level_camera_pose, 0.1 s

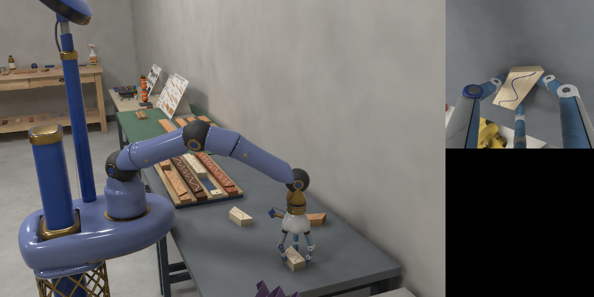R 205 775 1234, -1 100 -1, 94 1 35, 60, tips 0 -37 151, 34 20 150, -33 20 150. Base. Camera 807, -1 32 95, 100 3 0
R551694559499600499594501535060t500500500i500500500m500500500 B500500500

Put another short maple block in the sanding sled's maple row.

R551692559499600499594501535045t500505499i498496500m503496500
